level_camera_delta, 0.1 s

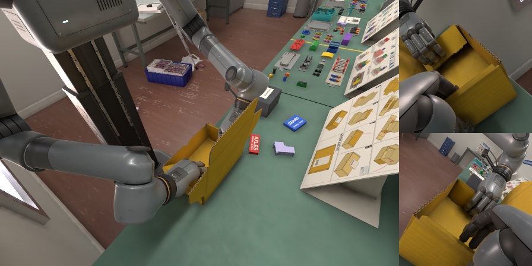R -62 496 266, 14 98 17, 61 -22 76, 43, tips 17 18 123, 26 77 125, 6 78 124, -15 75 121. L 68 524 432, -1 100 -1, 60 1 80, 3, tips 16 -42 123, 25 -62 124, 6 -63 124, -14 -63 121. Base. Camera 1347, -5 73 68, 100 6 0

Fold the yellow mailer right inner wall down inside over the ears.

R499504499497500503491t500505499i500496499m500497500r500498500 L500500500500500500497t506470484i499518493m500507498r500506498 B500500500
